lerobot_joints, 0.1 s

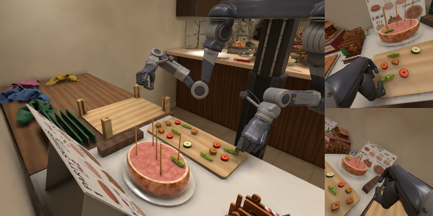R joints 21 19 36 103 56 -104 -51, 439 -330 184, 32 37 -87, 85 30 44, 5, tips 17 33 106, 18 61 108, 6 44 74, -10 40 66, -21 39 60. L joints -25 -24 2 122 -10 -59 45, 354 103 45, 7 -30 -95, -97 -23 0, 13, tips 17 -27 106, 17 -67 108, 6 -43 74, -10 -40 66, -22 -39 60. Torso joints 619. Base. Camera 965 328 489, -62 -66 -43, -73 68 1
{"right_j1.pos": 20.9, "right_j2.pos": 19.4, "right_j3.pos": 35.6, "right_j4.pos": 103.2, "right_j5.pos": 55.8, "right_j6.pos": -104.5, "right_j7.pos": -50.8, "right_grip.pos": 5, "right_thumb_x.pos": 17.3, "right_thumb_y.pos": 32.8, "right_thumb_z.pos": 106.3, "right_index_x.pos": 18.1, "right_index_y.pos": 61.5, "right_index_z.pos": 108.2, "right_middle_x.pos": 5.8, "right_middle_y.pos": 43.8, "right_middle_z.pos": 74.0, "right_ring_x.pos": -9.7, "right_ring_y.pos": 40.2, "right_ring_z.pos": 65.9, "right_little_x.pos": -21.3, "right_little_y.pos": 39.2, "right_little_z.pos": 59.8, "left_j1.pos": -25.5, "left_j2.pos": -23.6, "left_j3.pos": 2.5, "left_j4.pos": 122.3, "left_j5.pos": -10.1, "left_j6.pos": -59.4, "left_j7.pos": 45.1, "left_grip.pos": 14, "left_thumb_x.pos": 17.3, "left_thumb_y.pos": -26.8, "left_thumb_z.pos": 106.4, "left_index_x.pos": 17.3, "left_index_y.pos": -67.1, "left_index_z.pos": 108.0, "left_middle_x.pos": 6.4, "left_middle_y.pos": -43.5, "left_middle_z.pos": 73.7, "left_ring_x.pos": -9.8, "left_ring_y.pos": -40.2, "left_ring_z.pos": 66.0, "left_little_x.pos": -21.6, "left_little_y.pos": -39.3, "left_little_z.pos": 59.6, "t1.pos": 618.7, "forward.pos": 0.0, "left.pos": 0.0, "turn_left.pos": 0.0}

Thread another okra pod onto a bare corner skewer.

{"right_j1.pos": 20.9, "right_j2.pos": 19.4, "right_j3.pos": 35.6, "right_j4.pos": 103.2, "right_j5.pos": 55.9, "right_j6.pos": -104.4, "right_j7.pos": -50.8, "right_grip.pos": 5, "right_thumb_x.pos": 17.4, "right_thumb_y.pos": 33.0, "right_thumb_z.pos": 105.9, "right_index_x.pos": 18.1, "right_index_y.pos": 61.3, "right_index_z.pos": 108.1, "right_middle_x.pos": 5.7, "right_middle_y.pos": 44.0, "right_middle_z.pos": 74.2, "right_ring_x.pos": -9.7, "right_ring_y.pos": 40.4, "right_ring_z.pos": 65.4, "right_little_x.pos": -21.1, "right_little_y.pos": 39.3, "right_little_z.pos": 59.8, "left_j1.pos": -25.1, "left_j2.pos": -23.4, "left_j3.pos": 0.6, "left_j4.pos": 119.1, "left_j5.pos": -12.9, "left_j6.pos": -56.8, "left_j7.pos": 48.3, "left_grip.pos": 14, "left_thumb_x.pos": 17.2, "left_thumb_y.pos": -27.1, "left_thumb_z.pos": 107.1, "left_index_x.pos": 17.2, "left_index_y.pos": -67.0, "left_index_z.pos": 107.9, "left_middle_x.pos": 6.4, "left_middle_y.pos": -43.6, "left_middle_z.pos": 73.3, "left_ring_x.pos": -9.9, "left_ring_y.pos": -41.0, "left_ring_z.pos": 65.4, "left_little_x.pos": -21.4, "left_little_y.pos": -39.4, "left_little_z.pos": 59.6, "t1.pos": 618.7, "forward.pos": -0.2, "left.pos": -0.1, "turn_left.pos": 0.0}
